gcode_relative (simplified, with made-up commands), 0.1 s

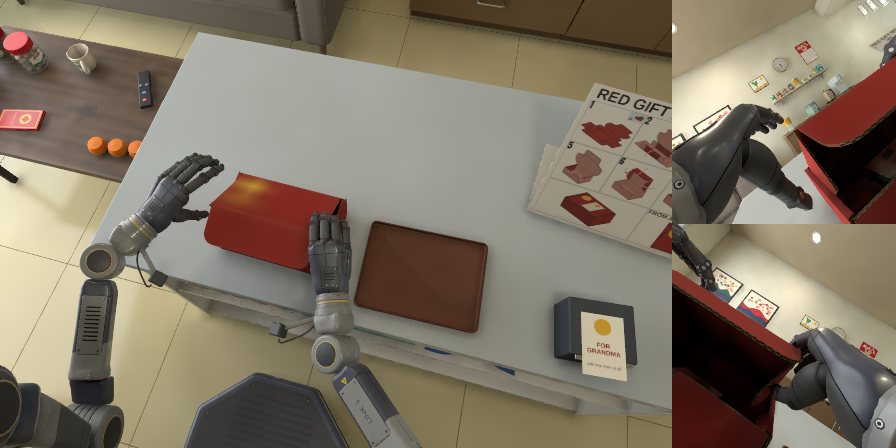R 510 -100 130, 82 27 -50, 47 17 86, 34, tips 14 26 125, 21 79 126, 4 71 126, -12 69 122, -28 71 109. L 534 137 152, 71 -36 -60, -53 28 -80, 96, tips 18 18 121, 21 -105 124, 4 -105 125, -12 -104 121, -28 -103 103. Base. Camera 202 -251 952, 37 14 -92, 26 -96 -4

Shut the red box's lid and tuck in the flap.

T1 G91 G1 X0.0 Y0.0 Z0.0 A0.0 B0.0 C0.0 S32.3
T2 G91 G1 X1.1 Y6.3 Z5.7 A1.5 B3.4 C-1.1 S96.0
T2 M100 (thumb) -0.7 -3.2 1.0
